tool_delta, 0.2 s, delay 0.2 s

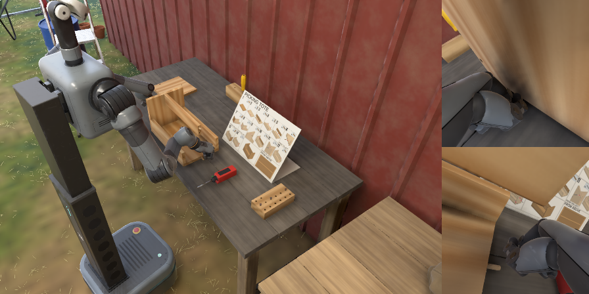R -96 1232 1338, -5 99 9, 97 3 25, 0, tips 41 68 101, 25 42 67, 6 40 71, -13 37 67. L -352 1272 1693, 3 97 -24, -99 0 -16, 0, tips 37 -65 102, 25 -45 63, 6 -40 65, -13 -37 59. Base. Camera 2048, -1 66 76, 100 1 0

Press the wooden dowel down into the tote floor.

R495500505499497493500t497497501i500500497m500500493r500500492 L500500500t501501500i500501500m500500500r500500501
